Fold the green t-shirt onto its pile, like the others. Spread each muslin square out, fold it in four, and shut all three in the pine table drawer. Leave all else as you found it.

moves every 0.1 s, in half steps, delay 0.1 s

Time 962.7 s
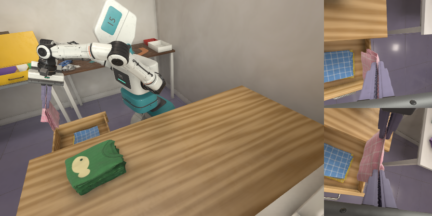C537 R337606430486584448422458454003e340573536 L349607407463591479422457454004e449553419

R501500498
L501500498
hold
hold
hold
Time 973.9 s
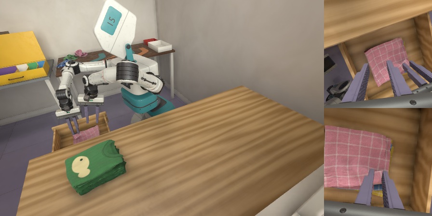C537 R349679433502598478409493460018e335601521 L385654429476597489406474476041e460566397

R497532505
R498528504
R499524502
R499516502
R499508506
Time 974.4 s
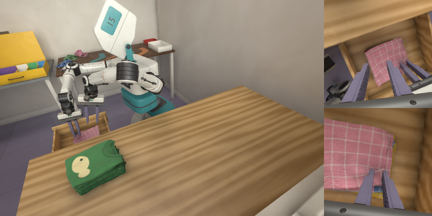C537 R348687434502598478409493460018e335605521 L385654429476597489406474476041e460566396

R498502508
R497500510
R496500512
R495498513
R494498512
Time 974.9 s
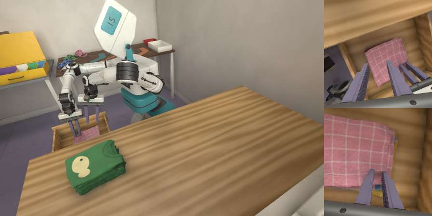C537 R347688437502598478408493460018e334605524 L385654429476597489406474476041e460566396

R494498512
R495500513
R496500512
R497500510e498494508
Re499492506
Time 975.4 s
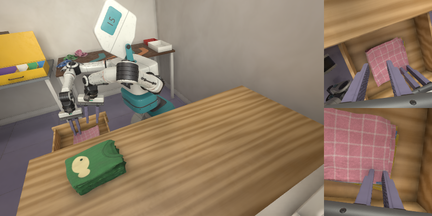C537 R346688440502598478408493460018e333605527 L385654429476597489406474476041e460566396

hold
hold
hold
R500482500
R500462500500500500503
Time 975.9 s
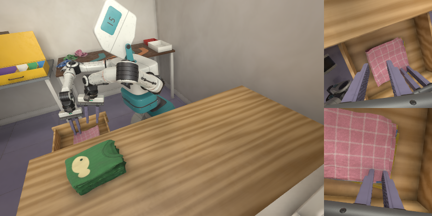C537 R346688441502598478408493460018e333604528 L385654429477597489406474476041e460566396

R500450504
R500446509499500497504
R498438521497498496500
R494436533496498498504
R492450547497498496500
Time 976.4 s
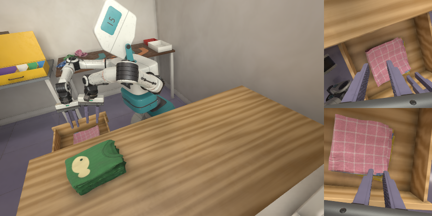C537 R345672444503597476409493460025e332599532 L385654429476597489406474476041e460566396

R491468558496498496500
R489482571496498496500
R486490576496498496504e500502588
R484498575497498496500
R484504571499498497500
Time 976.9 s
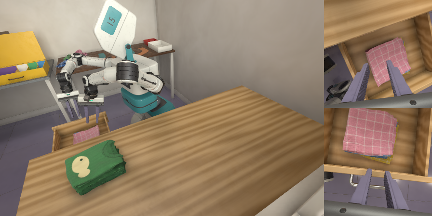C537 R342665462507596472409494459029e331597553 L385654429476597489406474476041e460566396

R484510563499498497500
R484514554499498497500
R486516545499498497500
R489514535
R493508519
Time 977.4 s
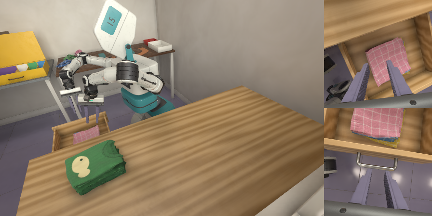C537 R338668477509595470410495457029e334601571 L385654429476597489406474476041e460566396

hold
R500500500 L500500500
hold
R500502500 L500498500
R500508500 L506486496502500501500
R500516500 L513472491504502500503
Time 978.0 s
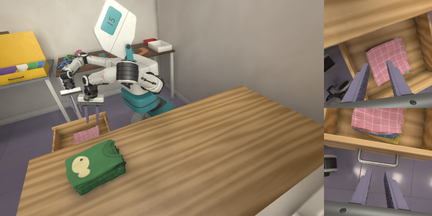C537 R338669479509595471410495457029e334602574 L385653429477597489406474476041e460566397

R500522500 L522462488507502499500
R500528500 L528454485509502500507
R500532500 L535450480509502500500
R500534500 L539450475509502500504
R500536500 L542452470510500498500
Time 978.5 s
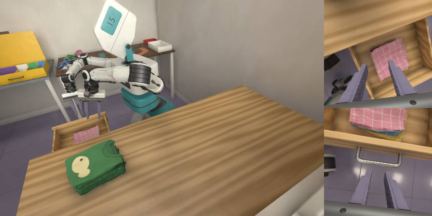C537 R338676479509595471410496457029e334605573 L393642425476597497406476476052e473567392

R500538500e499506497 L547454465508502497503e566512489
R501536498 L550456463508502497500
R501534498 L550462463508502497503
R502532496 L547468461507500499500
R502528492 L543474464507500499500
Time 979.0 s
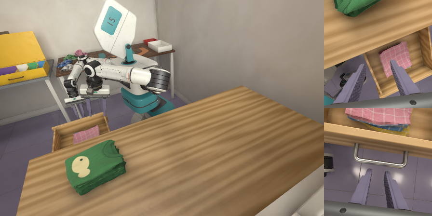C537 R338686478509595471410496457029e333607572 L405631416477597504405478476058e491572389

R504522493 L538480470
R503518495 L531486475503502499500
L516492486
L504498496501500498503
R500500500
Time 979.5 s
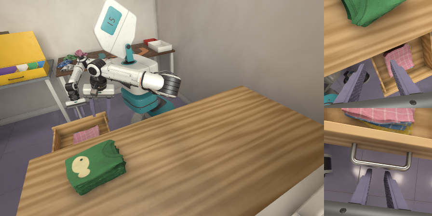C537 R338691477509595471410495457029e333609570 L413626408476597509405479475058e501577387

hold
hold
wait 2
R502500496
R504500493
R504500488
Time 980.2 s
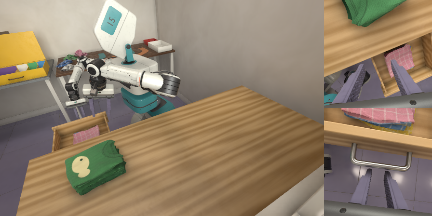C537 R339691477509595471410495457029e333609569 L413626409477597509405480475061e500577387

R505500487
R508500484
R510498480
R514498473
R516498468
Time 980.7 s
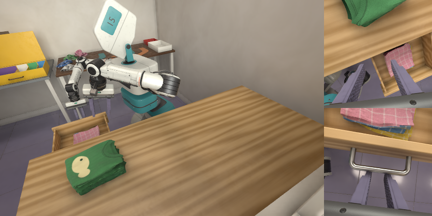C537 R340691473509595471410496457029e332609566 L413626409477597509405480475061e500577387

R519498463
R522498457e494494454
R523498454e495490453
R523498451
R524498447
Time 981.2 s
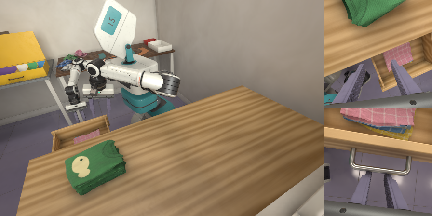C537 R345691463509595471410496457029e330608555 L413626409477597509405480475061e500577387

R524498447
R526498448
R526498448
R526498448
R525498450
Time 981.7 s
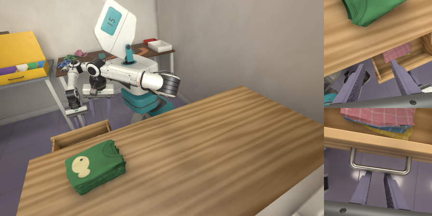C537 R351691449509595471410496457029e330608540 L413626409477597509405480475061e500577387

R525498450
R525498450
R526498448
R525498450
R524498452
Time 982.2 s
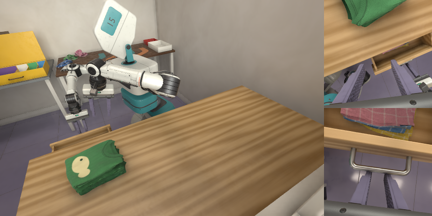C537 R358691436509595471410496457029e333609526 L413626409477597509405480475061e500577387

R523498454
R523498455
R521498459
R516498463e515498470
R514498467e515498470
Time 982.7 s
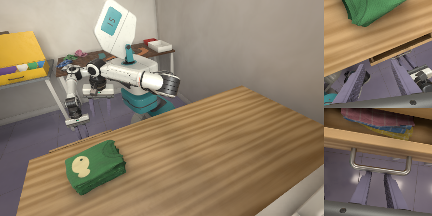C537 R364691424509595471410496457029e337611514 L413626409477597509405480475061e500577387

R513500471e514500478
R513500475
R510500480
R509498482
R507498486
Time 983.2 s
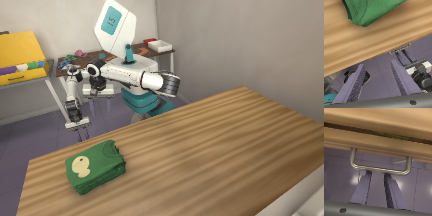C537 R367691417509595471410496457029e341611507 L413626409477597509405480475061e500577387

R506498488
R505498489
R505498491
R503498495
R502498496
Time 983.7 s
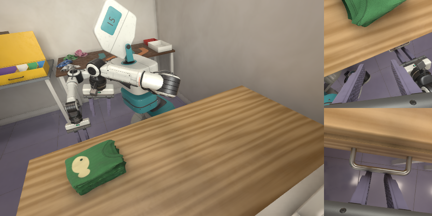C537 R369691414509595471410496457029e343611504 L413626409477597509405480475061e500577387

R502498496
hold
hold
hold
R501498498
R502498496
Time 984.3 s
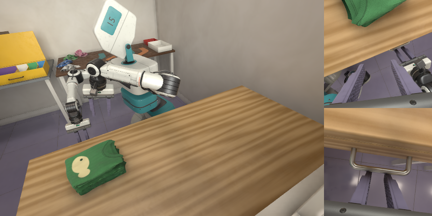C537 R369691413509595471410496457029e343611504 L413626409477597509405480475061e500577387

hold
R502498496
hold
hold
R495496511498500499503
R486492527498500499507
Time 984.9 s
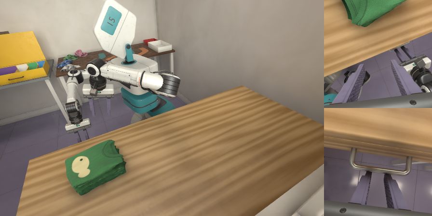C537 R369691413509595471410496457029e344611503 L413626409477597509405480475061e500577387

R477488540
R477482545500500500513
R478472547
R477464549502500501506
R477454546
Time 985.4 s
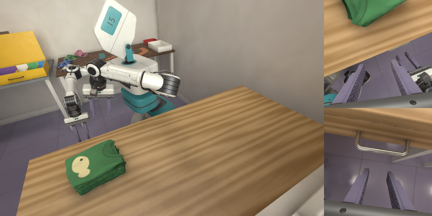C537 R364685424509595470410495457048e338608514 L413626409477597509405480475061e500577387

R477446545501500498505
R479438541
R481436537502500501505
R486434531
R488438523e499466524
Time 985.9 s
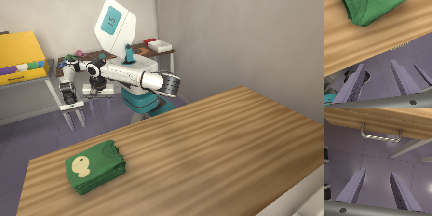C537 R358669435508595470410495458058e333600527 L413626409477597509405480475061e500577387

R492444516e502468519
R495456511
R497476505501500498500
R499492502501500498503
hold
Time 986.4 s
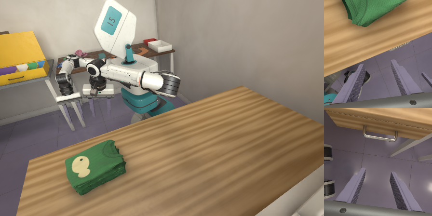C537 R357658438509595470410495457058e333594532 L413626409477597509405480475061e500577387

hold
hold
hold
hold
hold
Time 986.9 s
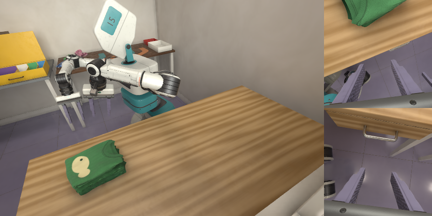C537 R357658438509595470410496457061e333594532 L413626409477597509405480475061e500577387

hold
hold
hold
hold
hold
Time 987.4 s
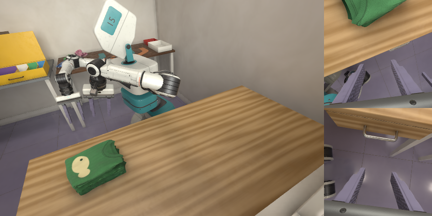C537 R357658438509595470410496457061e333594532 L413626409477597509405480475061e500577387

done
